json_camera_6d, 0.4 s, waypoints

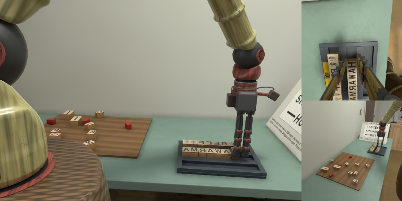R 269 141 811, -1 97 24, -12 23 -96, 33. Base. Camera 386, 0 -97 -25
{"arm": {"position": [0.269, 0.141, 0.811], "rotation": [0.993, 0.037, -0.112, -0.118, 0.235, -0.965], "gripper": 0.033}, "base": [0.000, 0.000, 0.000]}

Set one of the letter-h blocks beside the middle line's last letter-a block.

{"arm": {"position": [0.268, 0.150, 0.814], "rotation": [0.993, 0.036, -0.113, -0.118, 0.236, -0.964], "gripper": 0.044}, "base": [0.000, 0.000, 0.000]}
